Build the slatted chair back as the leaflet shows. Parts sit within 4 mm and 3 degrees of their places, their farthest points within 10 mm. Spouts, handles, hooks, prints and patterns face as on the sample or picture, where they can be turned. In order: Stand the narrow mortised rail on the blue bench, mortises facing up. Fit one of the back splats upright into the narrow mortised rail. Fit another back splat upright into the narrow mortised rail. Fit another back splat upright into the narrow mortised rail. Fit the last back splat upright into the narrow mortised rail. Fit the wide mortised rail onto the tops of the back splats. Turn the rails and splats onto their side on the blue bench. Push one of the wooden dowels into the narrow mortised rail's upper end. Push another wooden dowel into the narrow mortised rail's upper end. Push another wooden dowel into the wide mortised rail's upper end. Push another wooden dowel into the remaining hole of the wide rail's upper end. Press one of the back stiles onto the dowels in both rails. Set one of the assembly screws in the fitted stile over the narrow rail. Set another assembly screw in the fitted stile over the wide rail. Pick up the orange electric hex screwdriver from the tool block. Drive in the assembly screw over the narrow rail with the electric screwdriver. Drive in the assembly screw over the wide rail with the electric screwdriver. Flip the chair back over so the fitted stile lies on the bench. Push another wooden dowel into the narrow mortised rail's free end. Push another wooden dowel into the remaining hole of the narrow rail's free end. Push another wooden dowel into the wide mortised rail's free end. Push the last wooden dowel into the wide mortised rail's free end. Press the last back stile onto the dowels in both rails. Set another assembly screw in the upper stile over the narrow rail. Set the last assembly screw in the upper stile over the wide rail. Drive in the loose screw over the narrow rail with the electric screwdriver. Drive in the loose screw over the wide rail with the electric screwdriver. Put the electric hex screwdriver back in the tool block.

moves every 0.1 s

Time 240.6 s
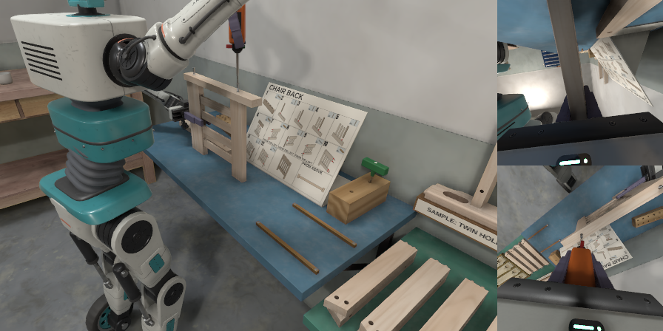C529 R495534480523597499507499600042e507488414 L462606521561500421579500561020e359564570

hold
hold
R499501500
R499502500
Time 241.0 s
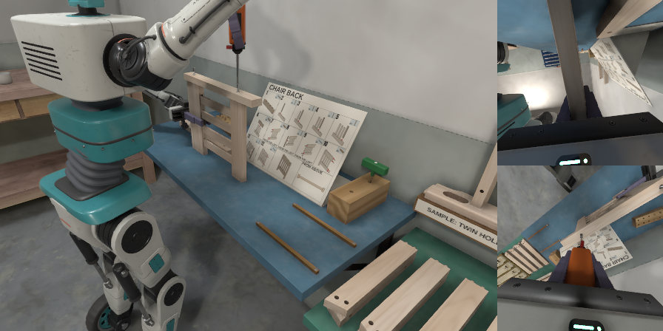C529 R495534480524597499507500600042e507488414 L462606521561500421579500561020e359564570

R499504500
R500505500
R500507500
R501508500e500500498
